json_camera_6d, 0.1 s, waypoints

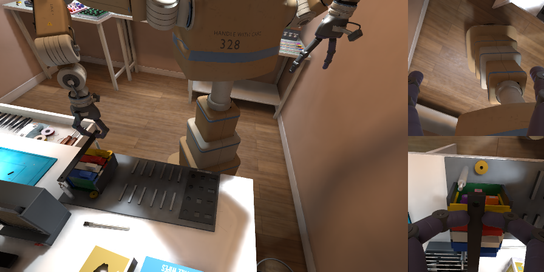R -405 5 690, -11 76 64, 99 16 -2, 12, tips 0 -15 129, 0 14 130. L 351 -228 616, -11 68 72, -92 21 -33, 126, tips 0 75 146, 0 -74 147. Base. Camera 689, 11 -68 -72
{"right": {"position": [-0.405, 0.005, 0.690], "rotation": [0.118, -0.632, 0.766, 0.987, 0.161, -0.020], "gripper": 0.012, "thumb": [0.000, -0.015, 0.129], "index": [0.000, 0.014, 0.130]}, "left": {"position": [0.351, -0.228, 0.616], "rotation": [0.374, 0.703, -0.605, -0.921, 0.207, -0.330], "gripper": 0.126, "thumb": [0.000, 0.075, 0.146], "index": [0.000, -0.074, 0.147]}, "base": [0.000, 0.000, 0.000]}

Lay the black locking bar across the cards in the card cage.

{"right": {"position": [-0.421, 0.006, 0.695], "rotation": [0.132, -0.630, 0.765, 0.985, 0.172, -0.028], "gripper": 0.000, "thumb": [0.000, 0.004, 0.116], "index": [0.000, -0.016, 0.107]}, "left": {"position": [0.351, -0.228, 0.615], "rotation": [0.375, 0.702, -0.606, -0.921, 0.206, -0.331], "gripper": 0.126, "thumb": [0.000, 0.075, 0.146], "index": [0.000, -0.074, 0.147]}, "base": [0.001, 0.000, 0.000]}
